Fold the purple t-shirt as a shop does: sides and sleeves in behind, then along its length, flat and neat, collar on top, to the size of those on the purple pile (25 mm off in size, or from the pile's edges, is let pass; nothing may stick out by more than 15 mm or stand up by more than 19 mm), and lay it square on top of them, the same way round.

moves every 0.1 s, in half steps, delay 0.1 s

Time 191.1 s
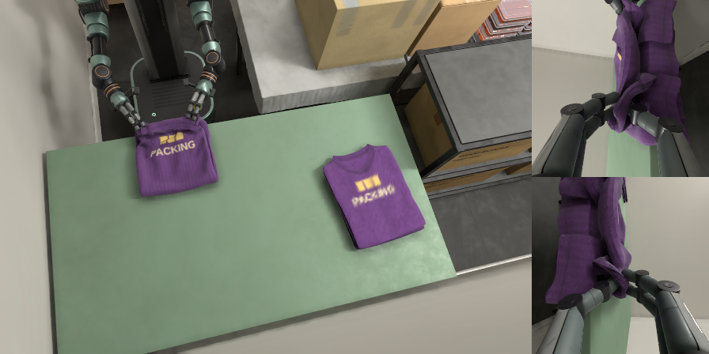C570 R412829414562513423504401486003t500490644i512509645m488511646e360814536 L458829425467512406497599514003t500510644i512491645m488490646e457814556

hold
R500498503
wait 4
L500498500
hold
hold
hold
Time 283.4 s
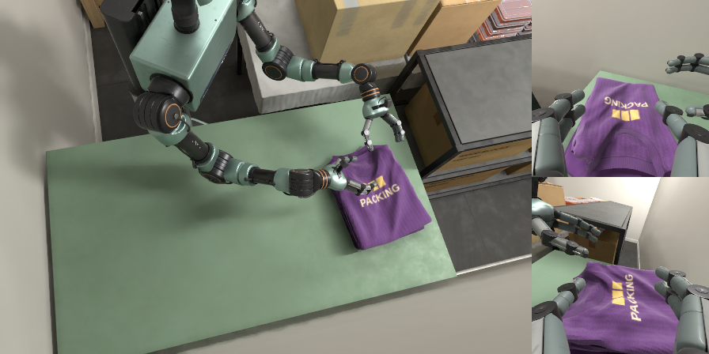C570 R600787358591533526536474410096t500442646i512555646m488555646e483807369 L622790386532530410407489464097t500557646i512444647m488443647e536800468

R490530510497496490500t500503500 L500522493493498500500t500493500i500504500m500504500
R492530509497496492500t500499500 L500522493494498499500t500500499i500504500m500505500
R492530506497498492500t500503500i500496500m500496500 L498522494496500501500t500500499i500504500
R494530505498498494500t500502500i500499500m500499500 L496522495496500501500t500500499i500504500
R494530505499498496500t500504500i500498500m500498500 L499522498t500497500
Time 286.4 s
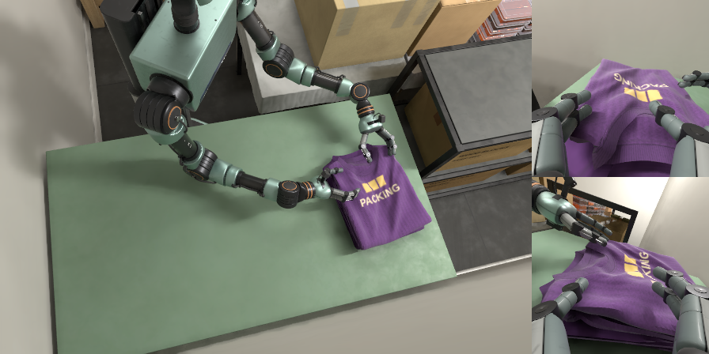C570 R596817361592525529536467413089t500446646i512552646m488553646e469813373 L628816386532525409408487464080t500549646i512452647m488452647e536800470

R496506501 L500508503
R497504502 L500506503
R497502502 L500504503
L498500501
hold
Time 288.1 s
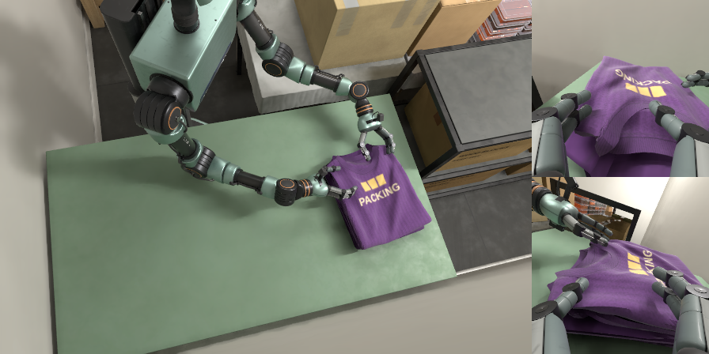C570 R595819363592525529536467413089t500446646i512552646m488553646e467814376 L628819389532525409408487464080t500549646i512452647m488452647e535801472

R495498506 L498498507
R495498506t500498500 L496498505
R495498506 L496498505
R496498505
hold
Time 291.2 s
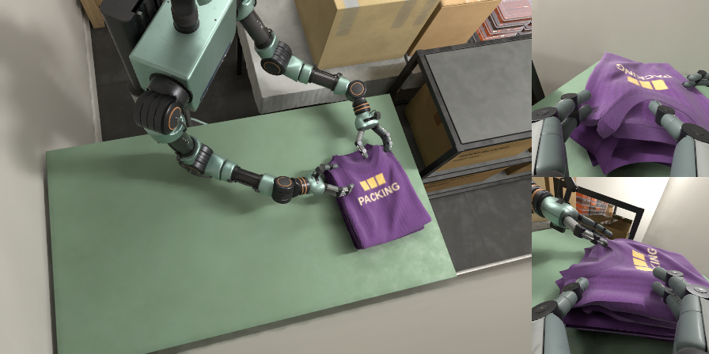C570 R593822366593524529536467413089t500446646i512552646m488553646e465814379 L627822392532524408408487464080t500549646i512452647m488452647e534803475

R496502505 L498498504
Rt500497499
R497500502
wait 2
Rt500498500
R497498502 L497496500
R497492502 L498490501
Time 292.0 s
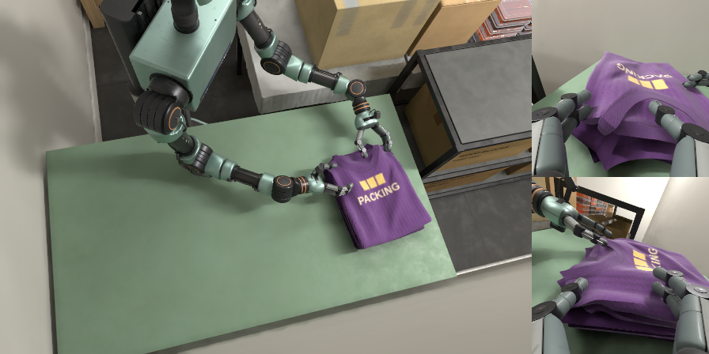C570 R593822367593524529536467413090t500445645i512552646m488553646e465814380 L627822393532524408408487464080t500549646i512452647m488452647e534803475

R497486500 L500484500
R497482500t500499500 L500480500
R497480500 L500480500
R498478501t500502500 L498478501
R498476501500500500500 L500476503
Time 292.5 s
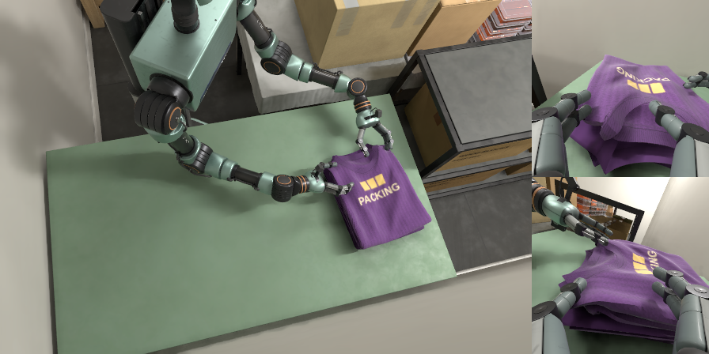C570 R592819367593524529536466413092t500444645i512552646m488553646e465814380 L627819393532524408408487464080t500549646i512452647m488452647e534803475

R497476500 L500476503
R496476498 L498476501
R495474496 L497476502
R494476495 L495476504
R492476493 L495476506
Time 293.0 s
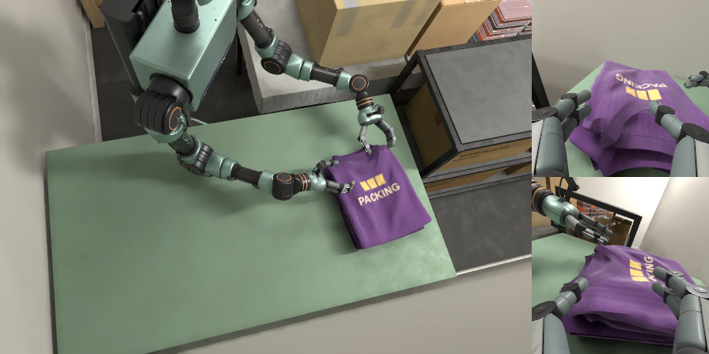C570 R592813366593524529536467413090t500445645i512552646m488553646e466814379 L627813394532524408408487464080t500549646i512452647m488452647e534803476

R490478493 L495476506
R488478491 L495476506
R490480490 L493478508
R490480490 L494480509
R490482490 L494482509
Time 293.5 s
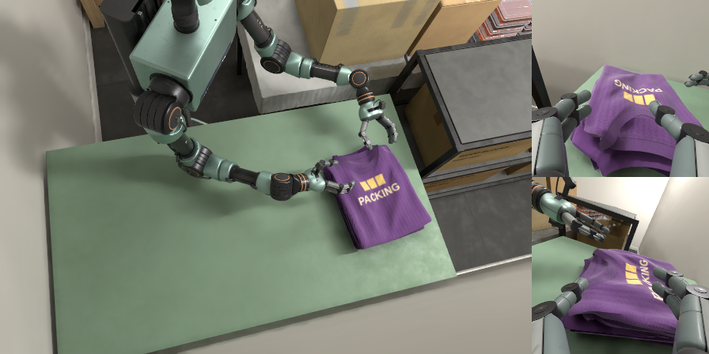C570 R590807364593524529536467413090t500446645i512552646m488553646e465814376 L626807395532524408408487464080t500549646i512452647m488452647e534803477

R490484490 L493484508
R490484490 L492484506
R491486492 L494486505
R492492493 L495490504
L497494502
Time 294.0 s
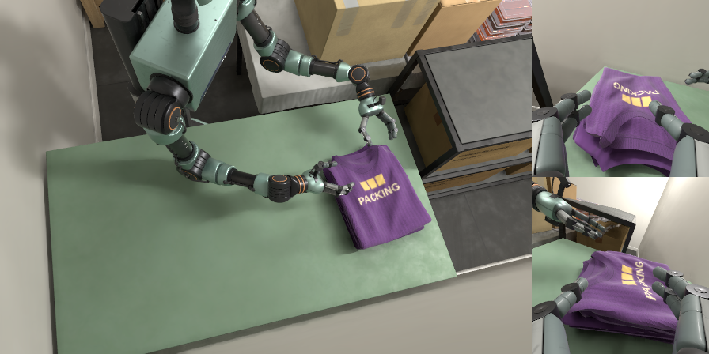C570 R588804361593524529536467413090t500446645i512552646m488553646e463814373 L625804397532524408408487464080t500549646i512452647m488452647e533804479

hold
hold
R498496501t500498500i500503500m500503500 L498498504504500495500t500503500i500497500m500498500
R498494501t500496500i500504500m500504500 L499498508507500490500t500505500i500495500m500496500
R500492500501500502500t500495500i500506500m500506500 L497498510509502486500t500505500m500495500
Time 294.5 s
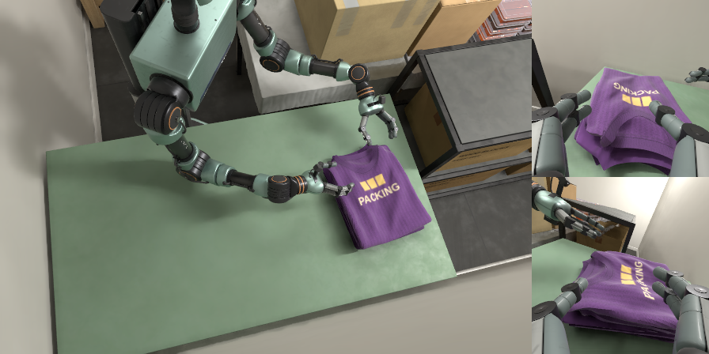C570 R588804361593524529536467413092t500445645i512554647m488554647e463814373 L625803398533525409407489464082t500550646i512451647m488451647e533804479

R500492500t500497500i500503500m500503500 L497498510509502486500
R499490498t500495500i500505500m500505500 L497498512511502484500t500505500i500496500m500495500
R499490498501502502500t500498500i500502500m500502500 L497498512510502483500t500503500i500497500m500497500
R502488499t500494500i500506500m500506500 L497498512510502483500t500506500i500494500m500494500
R503488500502500503500t500498500i500503500m500502500 L498500511511502482500t500502500i500497500m500497500
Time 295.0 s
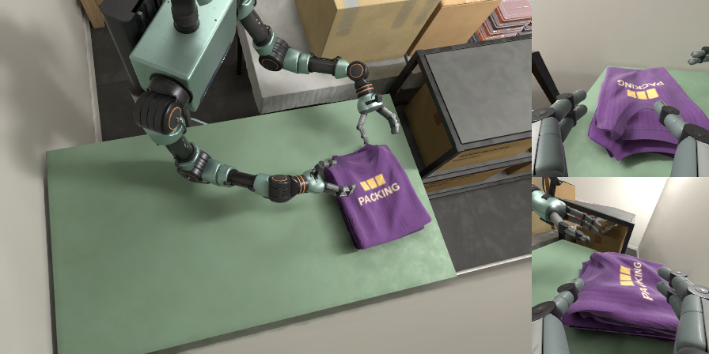C570 R588802361592525528536468412104t500439645i512560647m488560647e465814372 L625804401535528411406508466095t500557646i512444647m488444647e532805481

R503486498501500504500t500494500i500507500m500507500 L500500513511500482500t500506500i500494500m500494500
R504486495502502506500t500498500i500502500m500503500 L500502513511500482500t500503500i500497500m500497500
R505484496502502506500t500493500i500507500m500507500 L498502511512502483500t500505500i500495500m500495500
R506480495502502506500t500498500i500502500m500502500 L498500511512502483500
R508480497503502508500t500493500i500507500m500506500 L498502511511502482500
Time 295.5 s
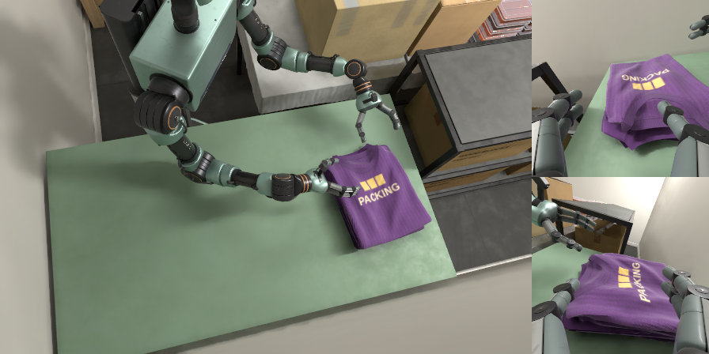C570 R590798360591530528536472411120t500431645i512568647m488568647e469813371 L626804404539532414409526469108t500563646i512438647m488438647e531806482

R508480494503502508500t500498500i500502500m500502500 L498504511511502482500
R508478494503502508500t500495500i500504500m500505500 L498504511511502484500
R510476493502504509500i500502500 L498504511509502486500
R511476494503504508500t500498500m500502500 L500506510508500487500
R511476494503504508500 L500506507507500490500
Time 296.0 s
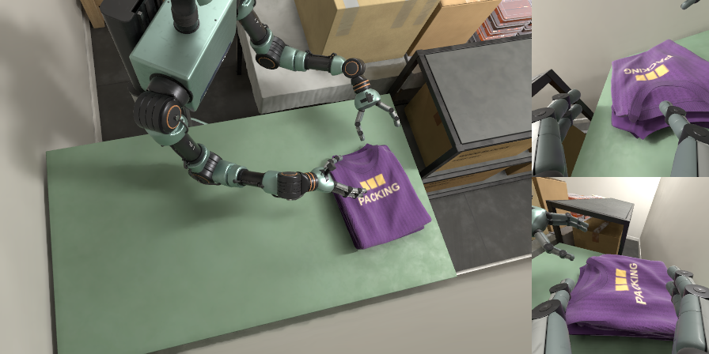C570 R592793358590535527536476410126t500426645i512573647m488573647e474811369 L626806406542533416413541473110t500564646i512437647m488437647e530807484

R510476493503502510500 L499506506507500490500
R512472493503502510500 L499506506506502491500
R514474492503504510500 L501508504504502495500
R514472492504504509500 L501508504504500495500
R511472492506504511500 L501508502
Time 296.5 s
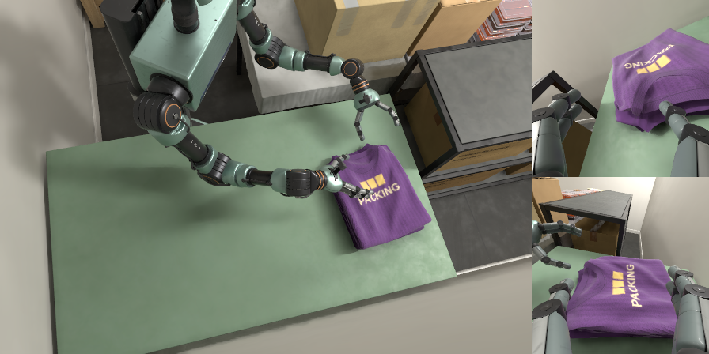C570 R597787356587543525535483408126t500426645i512573647m488573647e484806366 L627809408544534417416549476110t500564646i512437647m488437647e528807485

R513472490504504512500 L500510500
R517470490502504513500 L500514500
R523466487504506515500 L501520502
R526464485506506518500 L501524502
R528462484506506518500 L501526502
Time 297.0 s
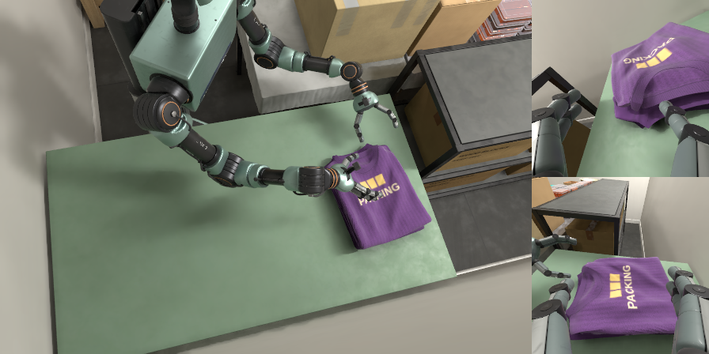C570 R602779352582553524533492406126t500426645i512573647m488573647e496797362 L627814408545534417417549476110t500564646i512437647m488437647e528807485

R524464485505506516500 L502526499
R520468487504506515500 L502526499
R514472489503506510500 L502524499
R510476493502504506500 L502520499
R505482496501502504500 L502520496
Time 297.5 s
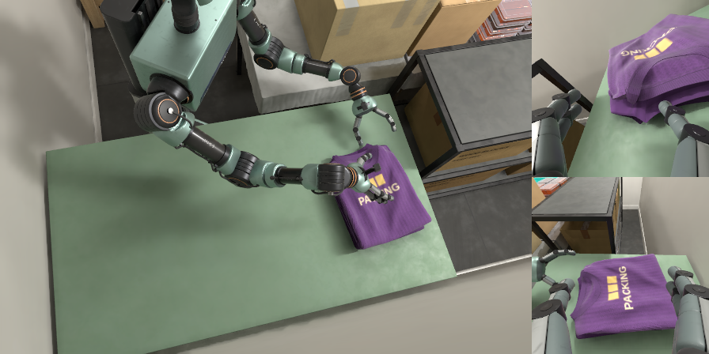C570 R607772349576561522528499404126t500426645i512573647m488573647e506787359 L628820408544534417416549475108t500562646i512437647m488437647e528807484

R503490498 L507522492t500502499
R502494499 L509522486t500503499
R502496499 L507522482t500504499
L505522486t500506499
Lt500508499
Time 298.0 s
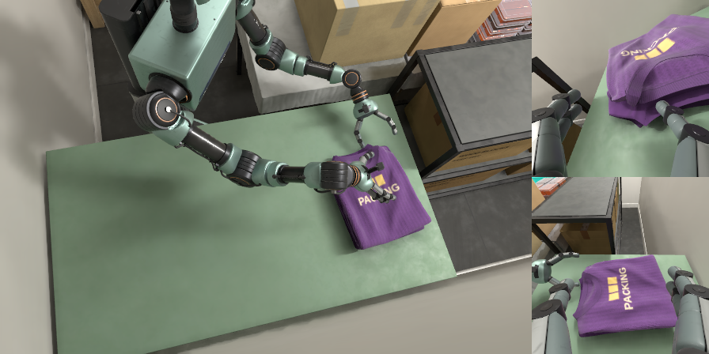C570 R607770349576562522528499404126t500426645i512573647m488573647e507785359 L630821405544533416416548475105t500559646i512437647m488437647e530806482

Lt500509499
Lt500510499
Lt500511499
Lt500511498
Lt500512498
R502502496 Lt500513497
hold
Lt500514497
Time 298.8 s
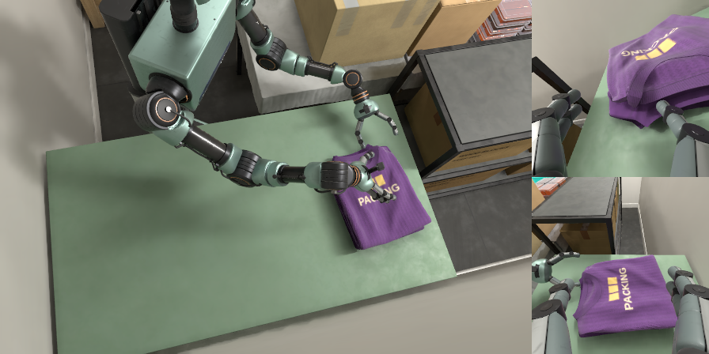C570 R608770349576562522528499404126t500426645i512573647m488573647e507785358 L630821405543533416416548475106t500560646i512437647m488437647e531806481

L496522495t500514496
Lt500515496
L496520495
L496516495t500515496
L495512496t500516496
L496506498
L496502498t500515496
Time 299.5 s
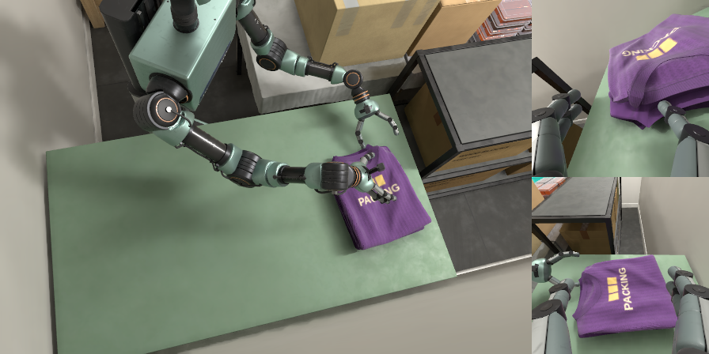C570 R608770349576562522528499404126t500426645i512573647m488573647e507785358 L631820405544534417416548475109t500563646i512437647m488437647e531806481

L495498496
R497498500 L494494499t500512496
L497492500
L500490500t500505498
L504488495t500501499
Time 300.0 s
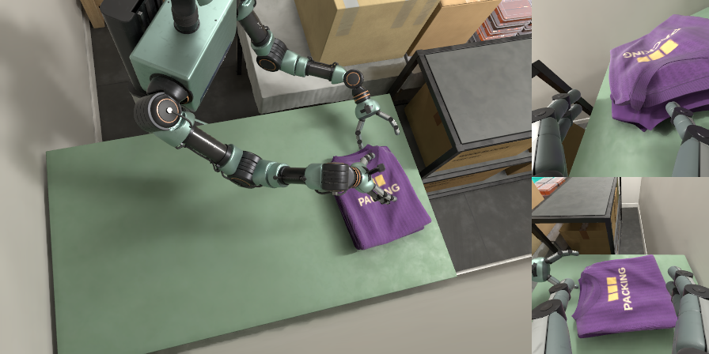C570 R608770348576562522528499404126t500426645i512573647m488573647e507785358 L631819404544534417416549475119t500574643i512437647m488437647e530806481

L506488491t500497501
L508488487t500491503
L509492486t500490503
L511496484
L510500487t500495501
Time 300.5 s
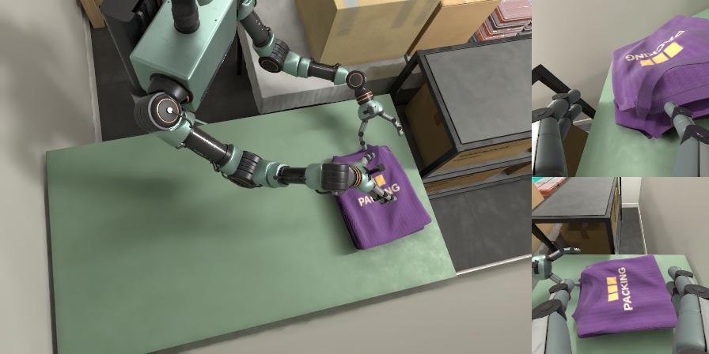C570 R608770348576562522528499404126t500426645i512573647m488573647e507785358 L633817402545534417417549476114t500569644i512437647m488437647e533804478

L508502491
L505506494
L503506498
L500508500
L498508501
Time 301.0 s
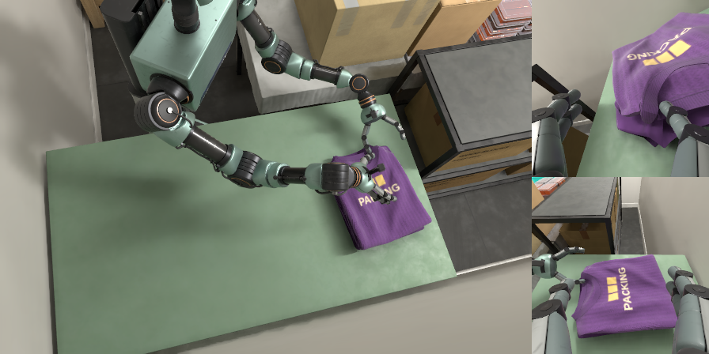C570 R608770348576562522528499404126t500426645i512573647m488573647e507785358 L635818399545534417417549476110t500564645i512437647m488437647e535802476

L497508502
L496504505
L498504507
L498502507
L498502507t500502500
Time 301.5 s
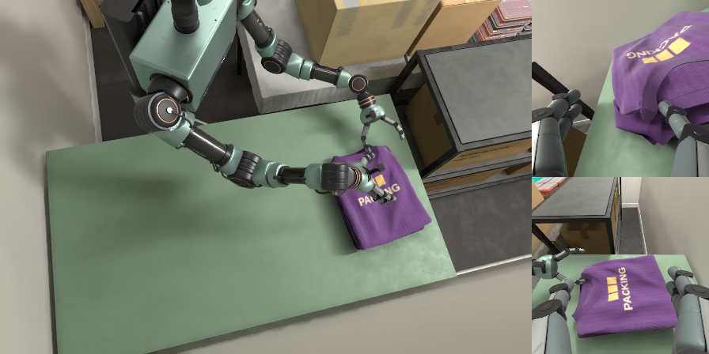C570 R608770348576562522528499404126t500426645i512573647m488573647e507785358 L635819400545534417416549475108t500563646i512437647m488437647e535803477

L497502510
L496502511
L496502511
L494502509t500503499
L494502509
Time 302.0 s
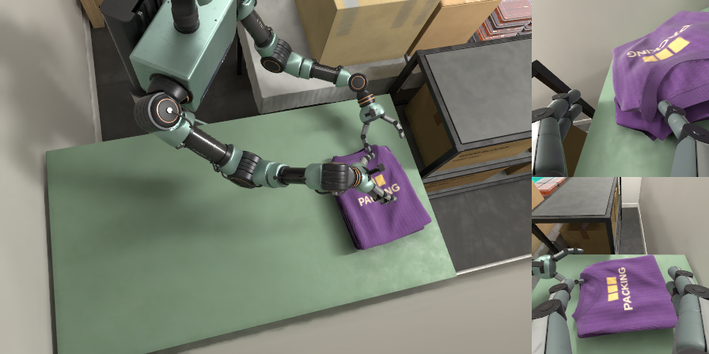C570 R608770348576562522528499404126t500426645i512573647m488573647e507785358 L635819402545534417417549475108t500563646i512437647m488437647e534803478

L494502509
L497502510t500504499
L496502508
L496502508
hold
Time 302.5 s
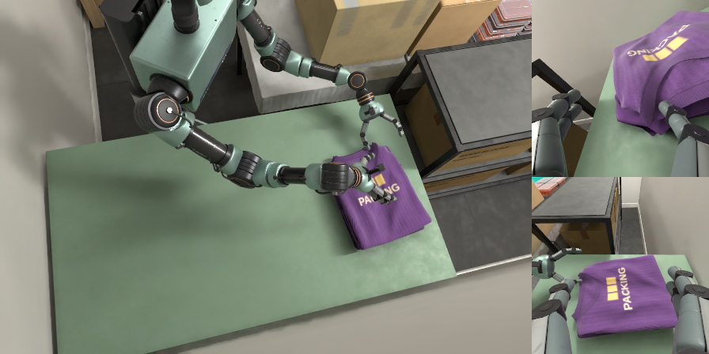C570 R608770348576562522528499404126t500426645i512573647m488573647e507785358 L634819403545534417417549475109t500564646i512437647m488437647e534804479

L496502505
hold
Lt500504499
hold
L498500504
L498494504
L497488502
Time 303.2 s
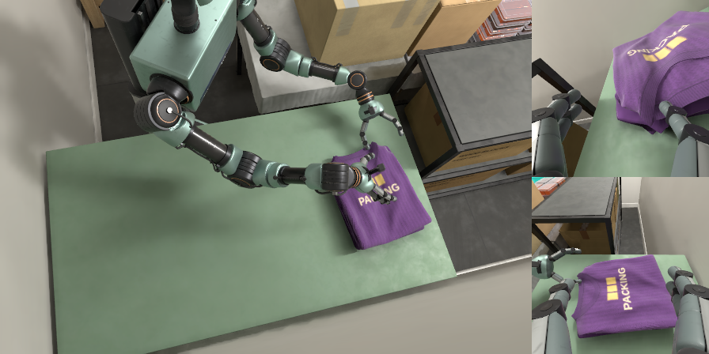C570 R608770348576562522528499404126t500426645i512573647m488573647e507785358 L634819404545534417417549475111t500565645i512437647m488437647e533804480

L497482502
L497478500t500500499
L497476500t500498501
L497474500i500498500m500499500
L497474500t500499501
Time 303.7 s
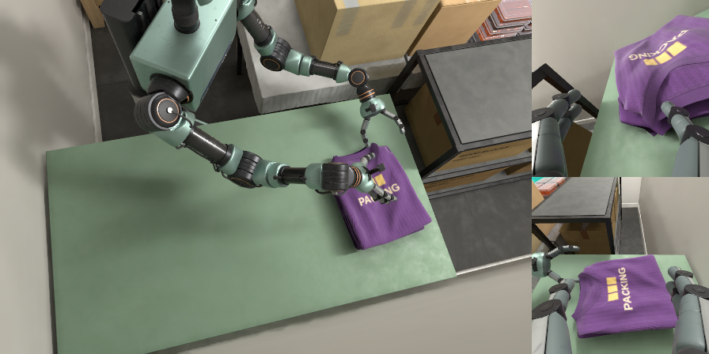C570 R608770348576562522528499404126t500426645i512573647m488573647e507785358 L634814404545534417417549476112t500566645i512437647m488437647e534804480

L497474500500500503500t500501500i500497499m500497499
L493474498499500506500m500498500
L490474497499500508500t500503500i500497500m500496500
L488472497497498510500
L486470495498498511500t500504500i500497500m500497500
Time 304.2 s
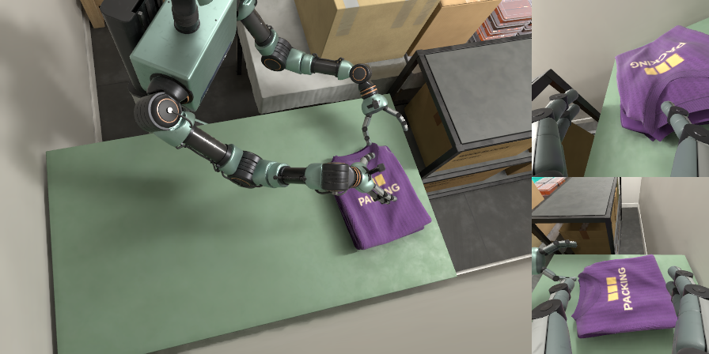C570 R608770348575562522528499404126t500426645i512573647m488573647e507785358 L633808403543536417414545475118t500568645i512433647m488432647e534803480

L485470494498498514500t500502500
L485470494496498515500t500503500i500497500m500497500
L484470495498498517500
L484468495498498517500t500503500i500496500m500497500
L485468494496498515500i500498500
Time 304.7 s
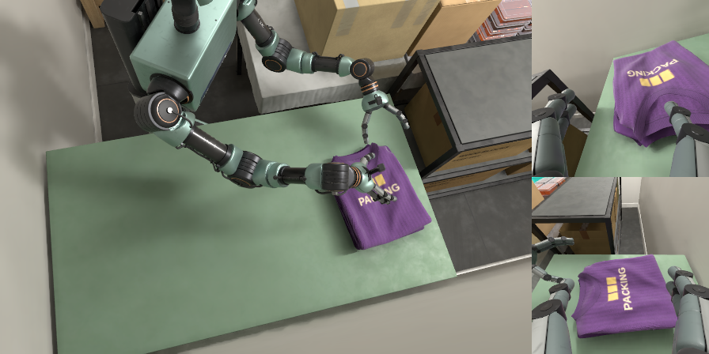C570 R608770348575562522528499404126t500426645i512573647m488573647e507785358 L629801402539540417409531472126t500572645i512429647m488429647e536802478

L485468494498498514500t500502500i500498500
L485470494500498513500m500499500
L488470494500498513500
L490470493500498513500
L491468494498498511500
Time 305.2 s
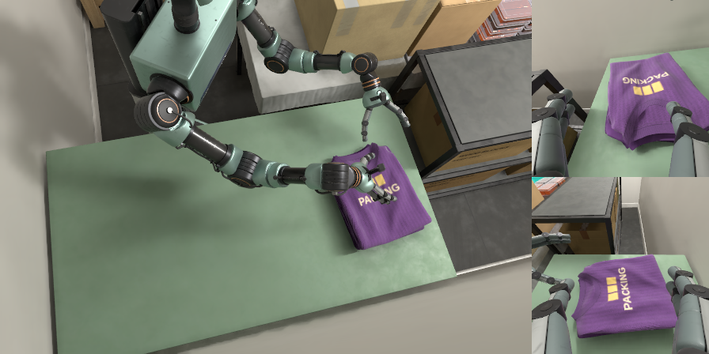C570 R608770348576562522528499404126t500426645i512573647m488573647e507785358 L626793400536544418407520470126t500574645i512427646m488427646e538800475

L489470496498498511500
L489472496500498510500
L490472493500498510500
L491472494500498510500
L491472494500498510500
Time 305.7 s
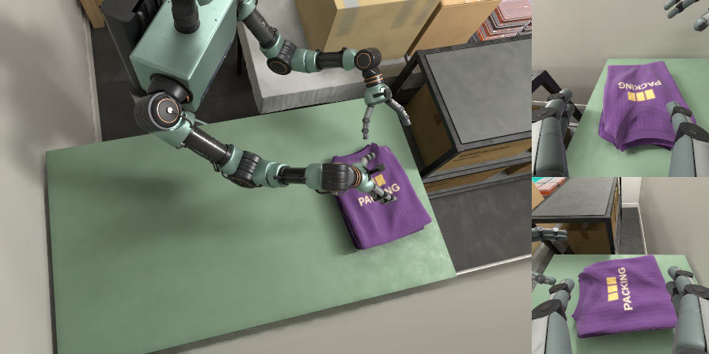C570 R608770348576562522528499404126t500426645i512573647m488573647e507785358 L624786398533547418406510468126t500574645i512427646m488427646e540798472

L491474494499498508500
L491476494499498508500
L492478496499498508500
L495478496500498507500
L495482496499500506500
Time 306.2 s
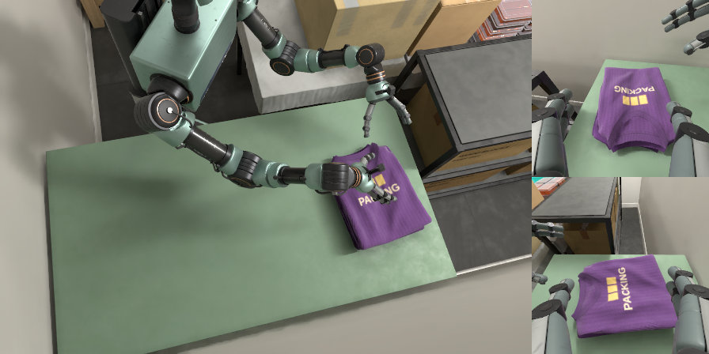C570 R608770348576562522528499404126t500426645i512573647m488573647e507785358 L622781397531549419406503466126t500574645i512427646m488427646e542796470

L495482496499500506500
L493486498
L494490499500498503500
L497496500
L498498501500500500500
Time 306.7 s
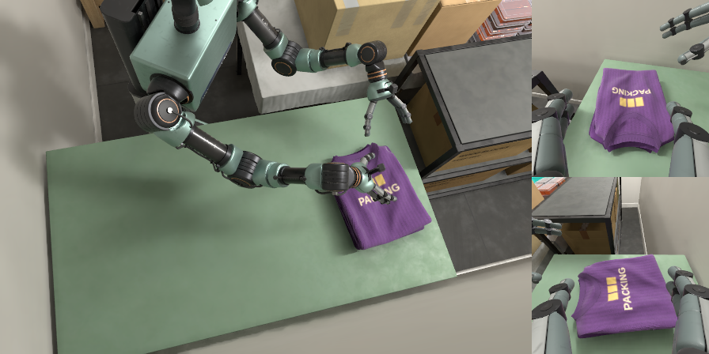C570 R608770348576562522528499404126t500426645i512573647m488573647e507785358 L622778396530550419406500465126t500574645i512427646m488427646e543794469

hold
hold
hold
L497498500
hold
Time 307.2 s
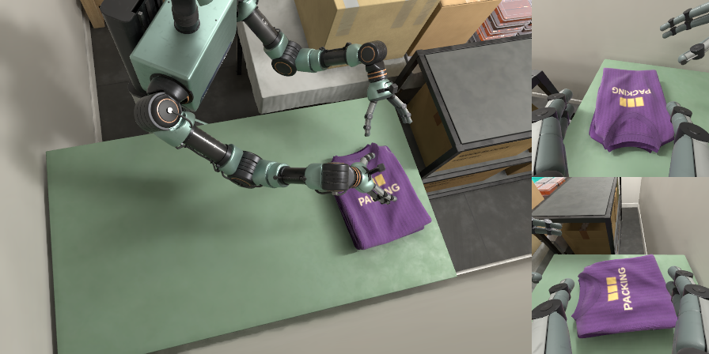C570 R608770348575562522528499404126t500426645i512573647m488573647e507785358 L622778396530550419406500465126t500574645i512427646m488427646e543794469

hold
hold
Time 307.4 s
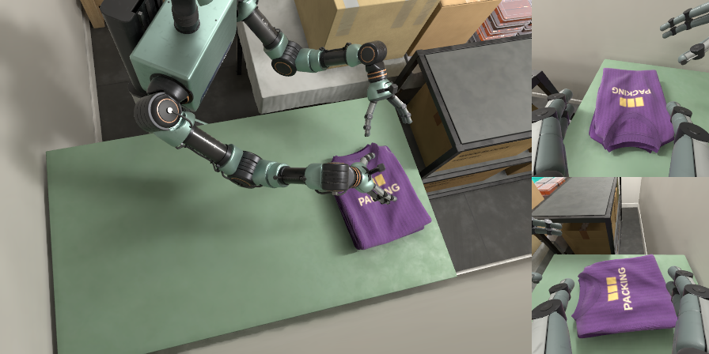C570 R608770348576562522528499404126t500426645i512573647m488573647e507785358 L622778396530550419406500465126t500574645i512427646m488427646e543794469

hold
hold
hold
hold
hold
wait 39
done
